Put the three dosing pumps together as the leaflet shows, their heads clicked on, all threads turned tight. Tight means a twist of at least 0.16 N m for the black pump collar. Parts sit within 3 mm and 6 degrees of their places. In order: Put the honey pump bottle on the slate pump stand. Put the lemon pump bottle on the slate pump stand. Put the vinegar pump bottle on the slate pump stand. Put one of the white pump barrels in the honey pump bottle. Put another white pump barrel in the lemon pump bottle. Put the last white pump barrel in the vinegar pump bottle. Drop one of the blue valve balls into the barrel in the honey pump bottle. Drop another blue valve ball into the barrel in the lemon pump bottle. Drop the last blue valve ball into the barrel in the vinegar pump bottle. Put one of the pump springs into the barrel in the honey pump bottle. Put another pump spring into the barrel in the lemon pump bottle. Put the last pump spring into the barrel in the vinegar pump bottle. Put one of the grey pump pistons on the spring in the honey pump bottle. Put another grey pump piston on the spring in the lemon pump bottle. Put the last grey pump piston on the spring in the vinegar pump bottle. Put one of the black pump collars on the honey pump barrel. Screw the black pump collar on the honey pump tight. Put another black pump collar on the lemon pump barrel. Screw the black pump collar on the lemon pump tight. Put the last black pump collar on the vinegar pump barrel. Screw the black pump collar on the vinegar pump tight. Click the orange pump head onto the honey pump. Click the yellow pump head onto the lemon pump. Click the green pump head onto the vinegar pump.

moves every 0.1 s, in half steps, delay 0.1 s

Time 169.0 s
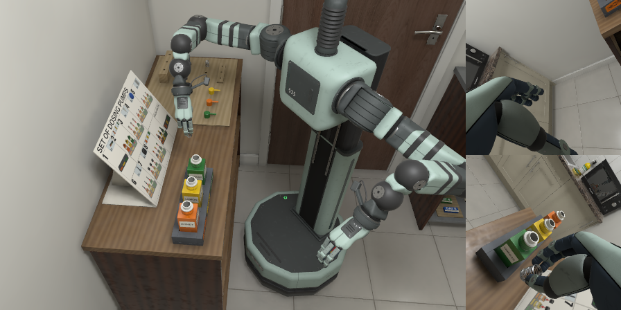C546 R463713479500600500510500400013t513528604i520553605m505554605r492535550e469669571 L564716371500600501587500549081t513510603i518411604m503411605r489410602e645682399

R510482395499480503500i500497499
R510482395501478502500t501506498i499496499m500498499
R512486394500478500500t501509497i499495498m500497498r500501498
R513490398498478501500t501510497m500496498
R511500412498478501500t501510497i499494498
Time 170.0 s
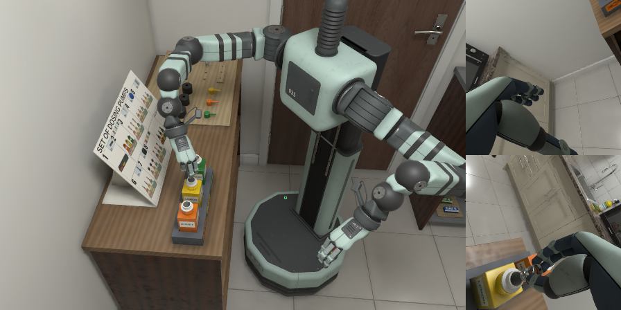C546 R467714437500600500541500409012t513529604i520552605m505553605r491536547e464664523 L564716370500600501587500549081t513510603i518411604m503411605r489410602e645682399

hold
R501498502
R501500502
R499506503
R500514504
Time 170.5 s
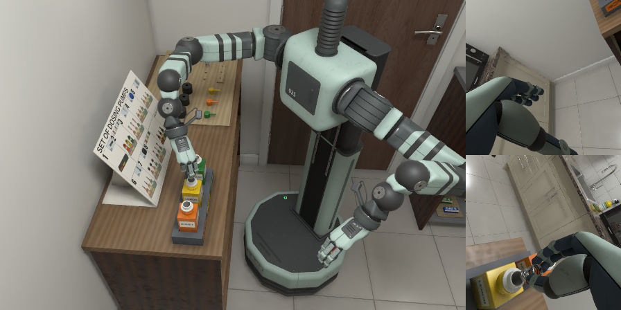C546 R467714437500600499541499409012t513529604i520552605m505553605r491536547e464664523 L564716370500600501587500549081t513510603i518411604m503411605r489410602e645682399

R500518504
R502520504
R502520504
R502516504
hold
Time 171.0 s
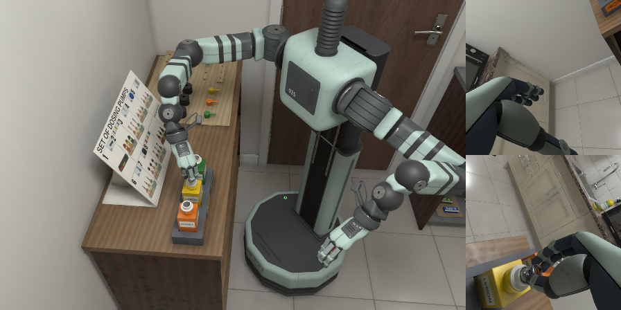C546 R467720437500600499541499409012t513529604i520552605m505553605r491536547e463667524 L564716370500600501587500549081t513510603i518411604m503411605r489410602e645682399

hold
R501498502500500500500
hold
hold
hold
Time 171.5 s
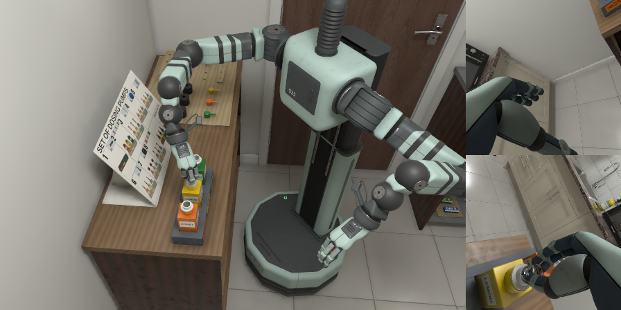C546 R467720437500600500541500409012t513529604i520552605m505553605r491536547e463667524 L564716370500600501587500549081t513510603i518411604m503411605r489410602e645682399

hold
R501498506
hold
hold
hold
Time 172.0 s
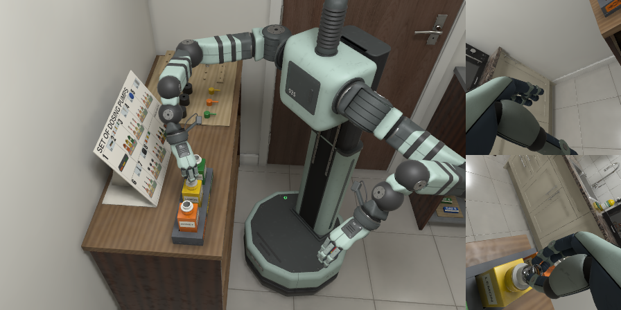C546 R467720437500600500541500409012t513529604i520552605m505553605r491536547e463667524 L564716371500600501587500549081t513510603i518411604m503411605r489410602e645682399

R502506504
R502512504t501507498i499495498m500498499
Rt500502500i500498500m500499500
Rt500499500i500501500m500501500
hold
R502500504i500501500m500501500
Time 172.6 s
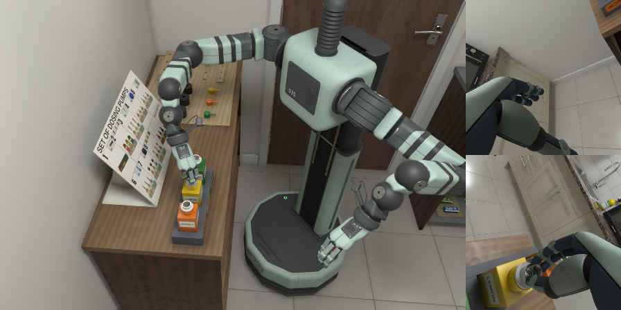C546 R467722437500600500541500409013t513528604i520553606m505554605r491536547e463668524 L564716370500600501587500549081t513510603i518411604m503411605r489410602e645682399

Rt500499500i500501500m500501500
Rt500497500i500503500m500503500
Rt500492500i500506500m500506500r500499502
Rt500493500r500498505
Rm500503500r501498505
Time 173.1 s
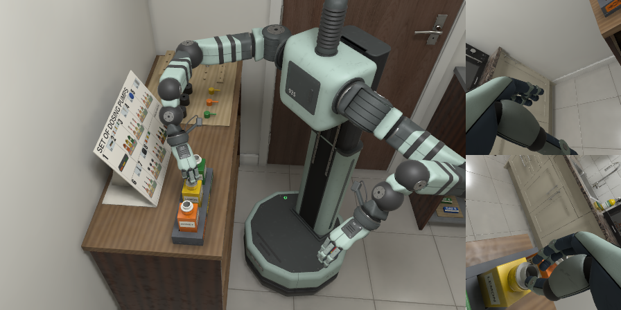C546 R467722437500600500541500409020t513524604i520556605m505557605r491536547e463668524 L564716370500600501587500549081t513510603i518411604m503411605r489410602e645682399

Rm500500501r501498505
Rm500499500r500499504
R501496502r500500503
R501486502
R501474506
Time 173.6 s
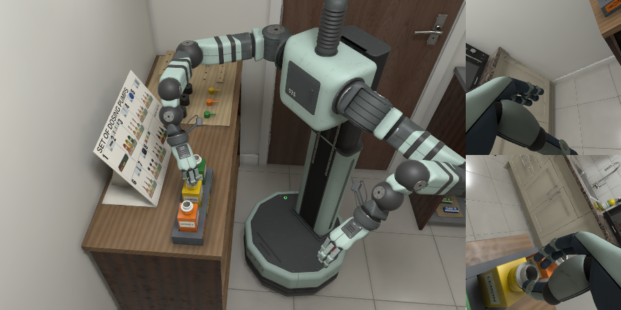C546 R467722437500600500541500409028t513519604i520560606m505559605r491534554e463668524 L564716370500600501587500549081t513510603i518411604m503411605r489410602e645682399

R499464527500506500500
R494462551500512500500
R491470578500518500500e490502577
R489480599500520500500t500499500m500501500
R489488608499520498500
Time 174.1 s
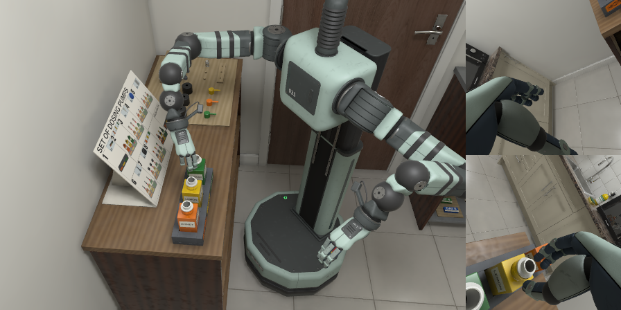C546 R466714447500600500533500406028t513519604i520560606m505559605r492534555e462665535 L564716370500600501587500549081t513510603i518411604m503411605r489410602e645682399

R489494608499520498500
R491498607502520499500
R493502606502520499500e529510599
R493504606500522500500
R492506609500522500500
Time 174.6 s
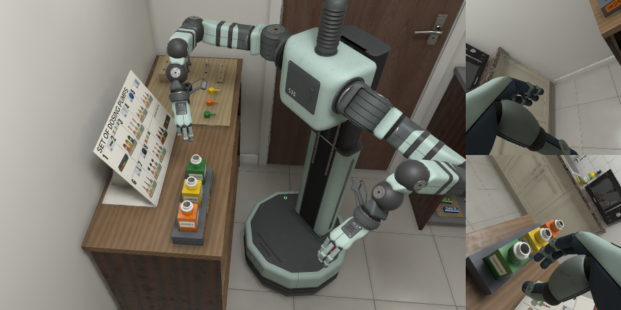C546 R462712476500600500514500401029t512519604i520560606m505560605r492534555e466667565 L564716371500600501587500549081t513510603i518411604m503411605r489410602e645682399

R494506608500522500500
R495508607502522499500
R495508607499522498500
R497510606499522498500
R497512606500522500500
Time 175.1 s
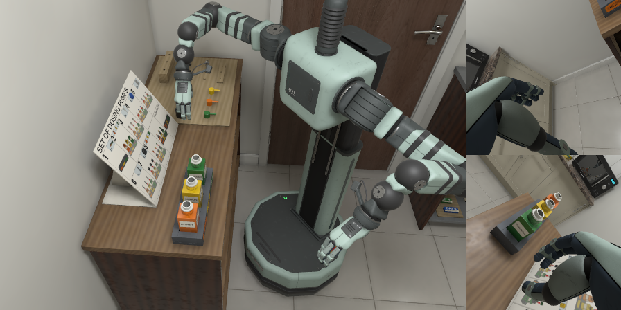C546 R460714506500600499492499400029t512519604i520560606m505560605r492534555e484666592 L564716371500600501587500549081t513510603i518411604m503411605r489410602e645681399

R497512606500522500500
R499512606502524499500
R501514605502524499500e588482540
R501514605500524500500
R502514607501524502500
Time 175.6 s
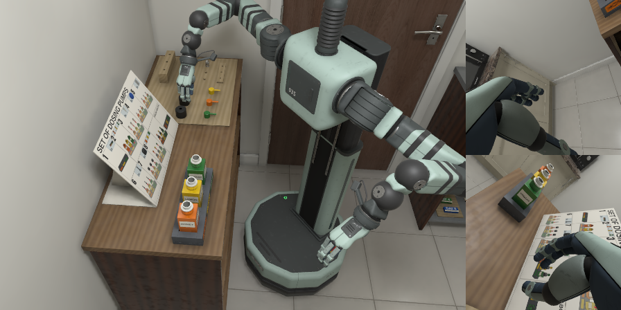C546 R459718535501600500470500405029t512519604i520560606m505560605r492534555e508663608 L564716371500600501587500549081t513510603i518411604m503411605r489410602e645681399

R503514606501526502500
R503516606500526500500
R503516606500524500500
R505516605500524500500i500501500
R507518604502526499500
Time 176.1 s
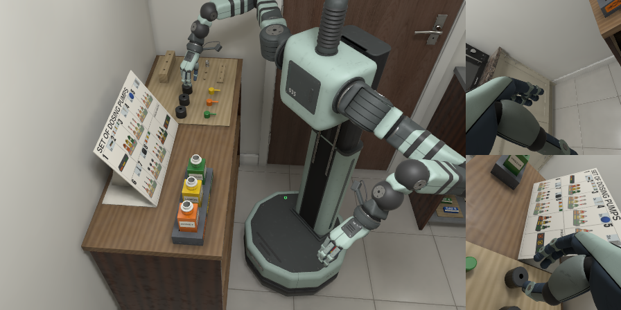C546 R459722564500600499448499415029t512519604i520560606m505560605r492534555e530660613 L564716371500600501587500549081t513510603i518411604m503411605r489410602e645681399

R507518604502526499500
R509518603500526500500
R511520603500526500500
R512520604500526500500
R512520604503528501500
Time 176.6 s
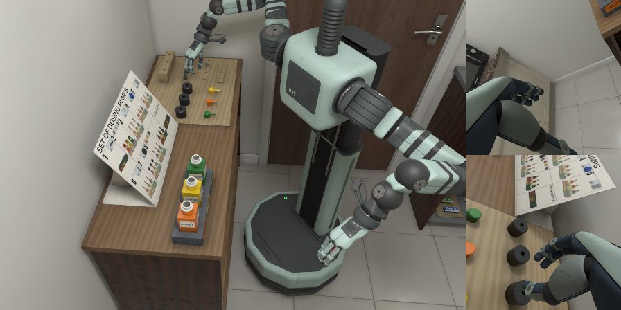C546 R461728593500600499429500430030t512519604i520561606m505560605r492534555e541659613 L564716371500600501587500549081t513510603i518411604m503411605r489410602e645681399

R513520602503528501500
R514522601500526500500
R516524600500526500500
R517526602502528499500
R519528601502528499500
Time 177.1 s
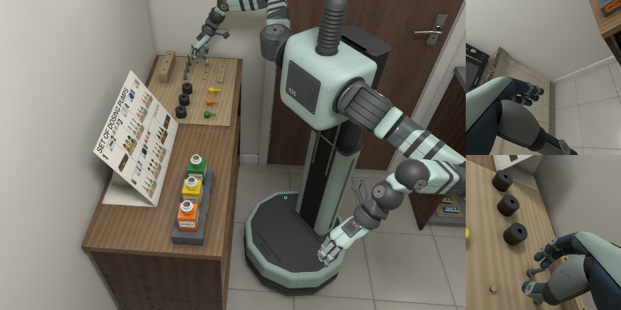C546 R464734621500600499413499451030t512519604i520561606m505560605r492534555e543661613 L564716371500600501587500549081t513510603i518411604m503411605r489410602e645681399

R518530595502528499500
R519538581502526499500
R516542565501522502500
R509538535501514502500
R503530512502506499500
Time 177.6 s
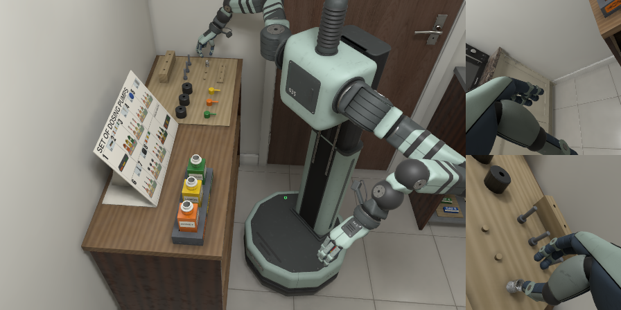C546 R468744646500600500404500473030t512519604i520561606m505560605r492534555e539667614 L564716371500600500587500549081t513510603i518411604m503411605r489410602e645681399

R500514500
hold
hold
R502500499
R502502499
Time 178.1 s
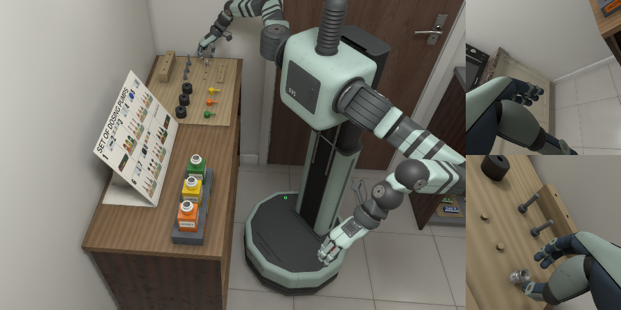C546 R469748647500600500403500476030t512519604i520561606m505560605r492534555e538669614 L564716371500600500587500549081t513510603i518411604m503411605r489410602e645681399

R500512500
R500522500
R499526498
R499522498
R502512499
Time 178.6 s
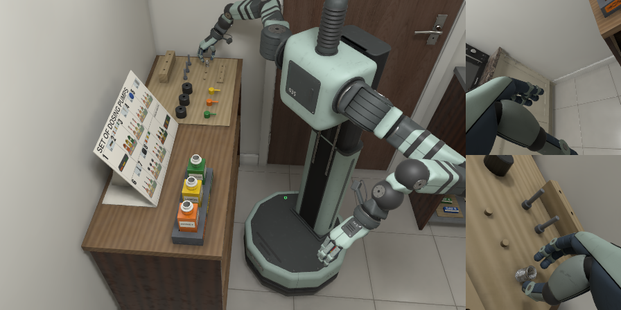C546 R469752647500600500403500476030t512519604i520561606m505560605r492534555e537672614 L564716371500600500587500549081t513510603i518411604m503411605r489410602e645681399

hold
hold
Rt500501500i500497500m500499500
Rt500504500i500494500m500495500
R500500500
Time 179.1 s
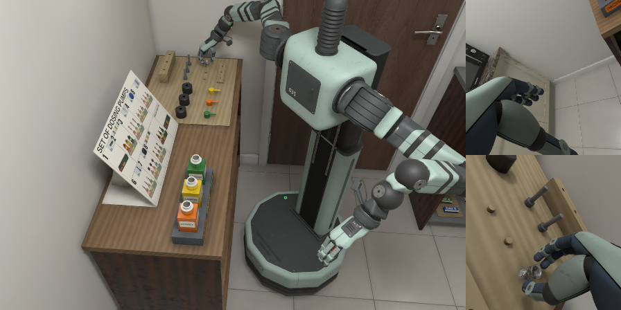C546 R469754647500600500403500476028t512519604i520560606m505560605r492534555e536673614 L564716371500600500587500549081t513510603i518411604m503411605r489410602e645681399

Rt500504500i500494500m500495500
Rt500504500i500495500m500495500
hold
Rt500503500
Rt500501500i499497500
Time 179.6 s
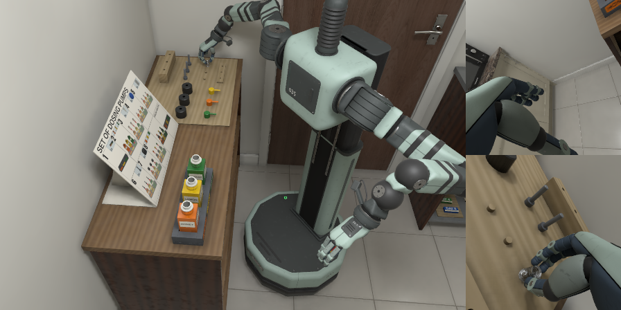C546 R469754647500600500403500476016t513524604i520552606m505552605r492534555e536673614 L564716371500600500587500549081t513510603i518411604m503411605r489410602e645681399

Rt501505499i499496499m500498499r500500499
Rt501509497i499494498m500496498r500500497
R499498498t501510497m500496498
R499492498t501510497i499494498m500495498
R502484499r500500498
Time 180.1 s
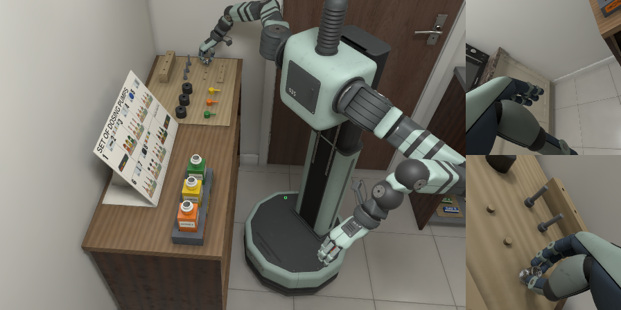C546 R469753647500600500403500476012t513526604i520550605m505551605r492534552e536673614 L564716371500600500587500549081t513510603i518411604m503411605r489410602e645681399

R502482499r500500498
R502484499t501506499i499496499m500497500r500500498
R502490499r500500498
Rm500497499r500500498
R500498500t501506499r500501498
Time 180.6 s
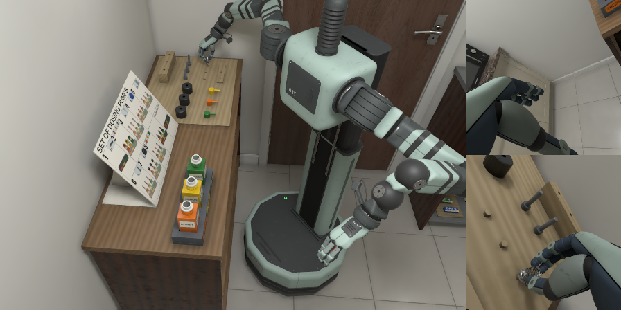C546 R469750647500600500403500476013t513526604i520550606m505551605r492534550e537670614 L564716371500600500587500549081t513510603i518411604m503411605r489410602e645681399

Rt500504499i500497499m500498499
Rt500503499i500498499r500501500
Rr500500502
R499500498i499499500m500499500
R500500496t501504499
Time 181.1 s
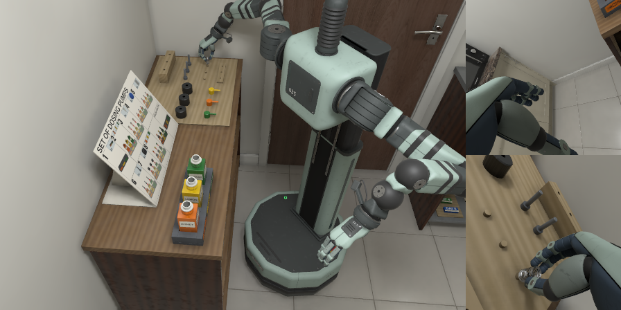C546 R469750647500600500403500476013t512525604i520550605m505551605r492535549e537670614 L564716371500600500587500549081t513510603i518411604m503411605r489410602e645681399

Rr500500501
Ri500497499m500498499
hold
hold
R499486498500498500500e502500499
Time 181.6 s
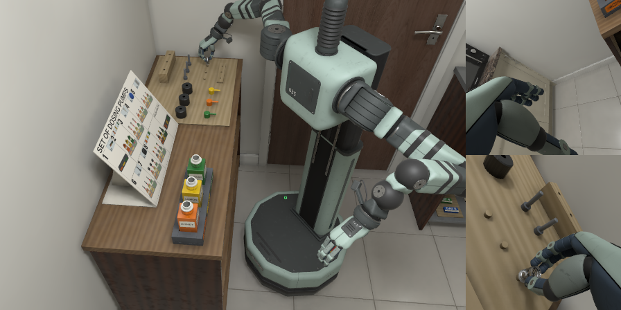C546 R469750647500600500403500476013t513525604i520550605m505551605r492535551e537670614 L564716371500600500587500549081t513510603i518411604m503411605r489410602e645681399

R498474490500496500500
R497466464500488500500
R493462435500478500500
R490464415500474500500
R489470402498472501500
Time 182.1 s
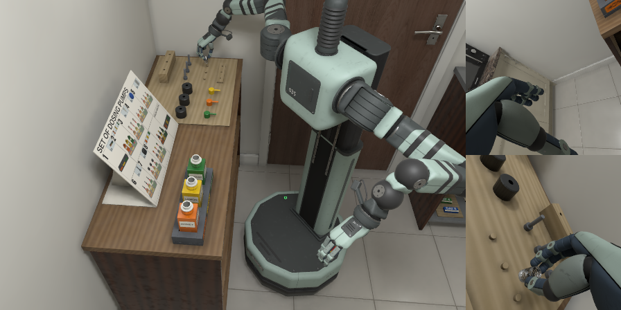C546 R468742637500600501407500464013t513525604i521550605m505551605r492535551e541666614 L564716371500600500587500549081t513510603i518411604m503411605r489410602e645681399

R489474397498470501500
R487478398500470500500t501505499e508490499
R489480397500470500500e501496497
R491480397498470501500
R493480396497470499500t500504499i499498499
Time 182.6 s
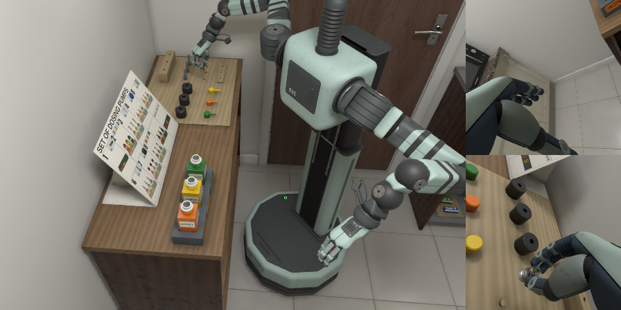C546 R465736609500600501420500440013t513525604i521550605m505551605r492535551e545662613 L564716371500600500587500549081t513510603i518411604m503411605r489410602e645681399

R493480396499470498500
R491480397500470500500
R494480398498470501500t501504499
R496480397498470501500t501505499m500498499
R496480397500470500500t501506499m500497499r500500499
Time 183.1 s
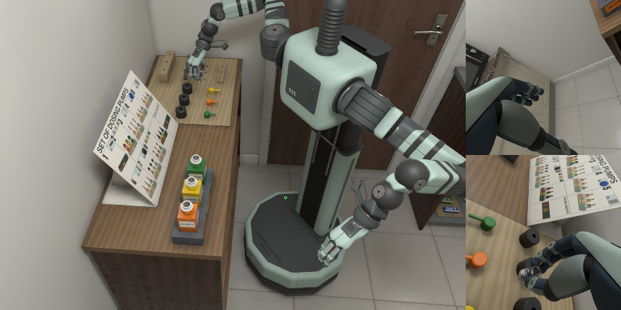C546 R464731580500600500441500419013t512525604i520550605m505551605r492535551e540660613 L564716371500600500587500549081t513510603i518411604m503411605r489410602e645681399

R496480397500470500500
R497480396497470499500
R497480396497470499500t501505499
R498478398500470500500t501504499
R500478397500470500500t501503499i500498500m499498499
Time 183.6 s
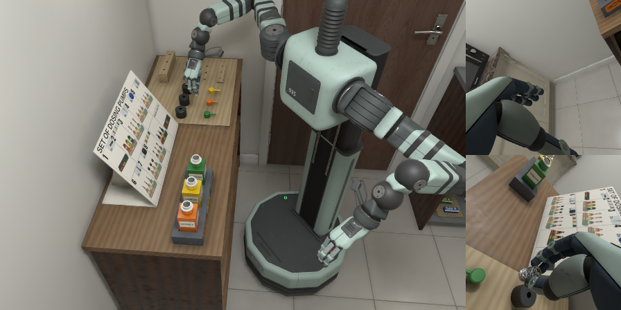C546 R463725551500600500466500406013t513525604i520550605m506551605r492535550e525661613 L564716371500600500587500549081t513510603i518411604m503411605r489410602e645681399

R502478396498470501500
R503478398498470501500t500504499r500500501
R503478398500470500500
R504478397500472500500
R504478397500472500500
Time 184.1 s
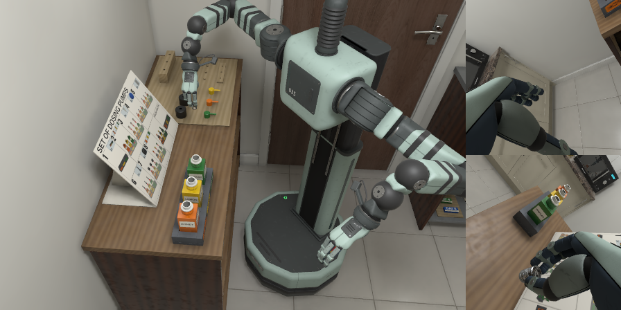C546 R464719523500600500494500400013t513525604i521550606m505551605r492535551e500664605 L564716371500600500587500549081t513510603i518411604m503411605r489410602e645681399

R505476399498470501500
R507476398498470501500
R510478399500472500500t500503499
R510478399500472500500m501499499
R510480399500470500500r500500501
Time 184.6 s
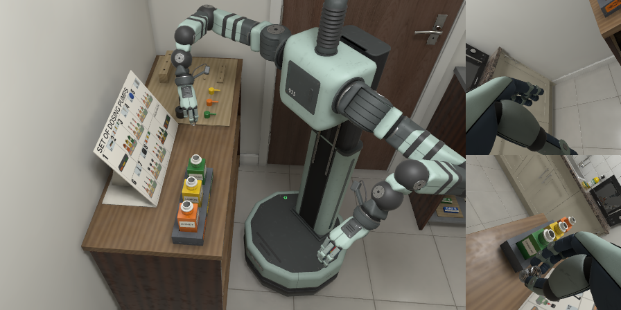C546 R465714494500600500522500402013t513525604i521550606m505551605r492535551e476666584 L564716371500600501587500549081t513510603i518411604m503411605r489410602e645681399

R512482398500470500500t500504499m500499500e446498388
R512484398498472501500t500505499i499497499m500498500
R513488402498472501500t501507498i499496498m500497499r500500499
R512498418499474503500t501508498m500496498r500500498
R510508439499478503500i499496499
